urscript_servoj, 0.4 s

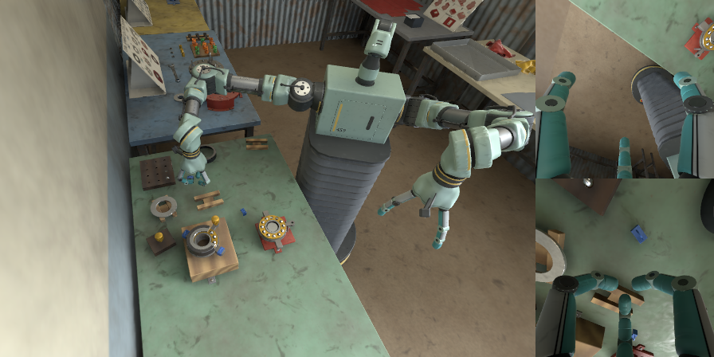R joints 60 94 -67 105 -120 100 37, 326 -560 54, 0 1 -100, -55 84 1, 22, tips 0 -19 133, 16 10 133, -16 10 133. L joints 122 18 -100 68 -106 126 -84, 543 108 332, 0 0 -100, 0 -100 0, 142, tips 0 82 147, 71 -41 147, -71 -41 147. Torso joints 343. Base. Camera 1014 -247 928, -66 -4 -75, -15 99 7
servoj([1.0448, 1.6457, -1.1628, 1.8297, -2.0949, 1.7391, 0.6476]) # right
rq_move(216) # right
set_thumb([0.000, -0.019, 0.133]) # right
set_index([0.016, 0.010, 0.133]) # right
set_middle([-0.016, 0.010, 0.133]) # right
servoj([2.1316, 0.3114, -1.7540, 1.1876, -1.8537, 2.2030, -1.4726]) # left
rq_move(0) # left
set_thumb([0.000, 0.082, 0.147]) # left
set_index([0.071, -0.041, 0.147]) # left
set_middle([-0.071, -0.041, 0.147]) # left
set_torso([0.343])
set_base([0.000, 0.000, 0.0000])

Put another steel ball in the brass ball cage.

servoj([0.9835, 1.7166, -1.2142, 1.4944, -1.9555, 1.6154, 0.3562]) # right
set_index([0.016, 0.009, 0.133]) # right
servoj([2.1314, 0.3110, -1.7547, 1.1862, -1.8539, 2.2032, -1.4738]) # left
set_base([0.000, 0.000, 0.0004])
